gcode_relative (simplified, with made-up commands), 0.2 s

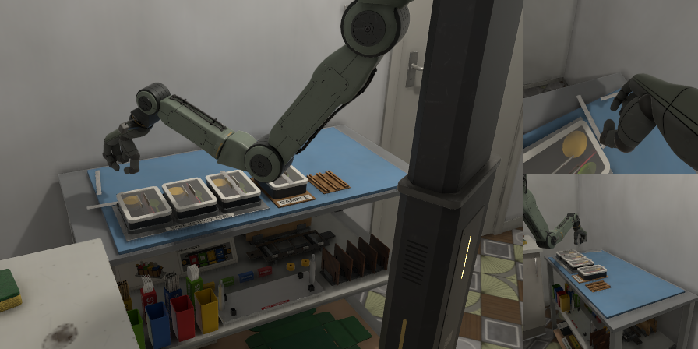R 731 173 928, -3 6 -100, 100 5 -3, 12, tips 22 34 129, 23 77 131, 8 52 89, -13 49 79. Base. Camera -414 986 1599, 55 -70 -45, -78 -62 1

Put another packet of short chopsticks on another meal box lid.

G91 G1 X7.8 Y13.9 Z1.3 A0.9 B-0.6 C-8.1 S10.6
M100 (index) 1.0 -2.9 -0.4
M100 (middle) 0.0 0.0 -1.1
